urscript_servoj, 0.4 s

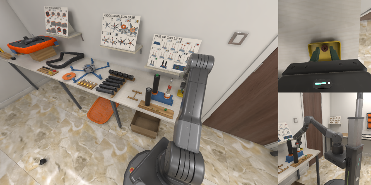R joints -28 67 59 -2 42 7, 701 267 29, 20 8 -98, 38 -92 0, 34. Torso joints 451. Base. Camera -112 61 744, 47 51 -72, 73 -68 0
servoj([-0.4957, 1.1661, 1.0254, -0.0327, 0.7288, 0.1275])
rq_move(176)
set_torso([0.451])
set_base([0.000, 0.000, 0.0000])

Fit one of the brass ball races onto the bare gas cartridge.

servoj([-0.4967, 1.1100, 1.0270, -0.0168, 0.8590, 0.1169])
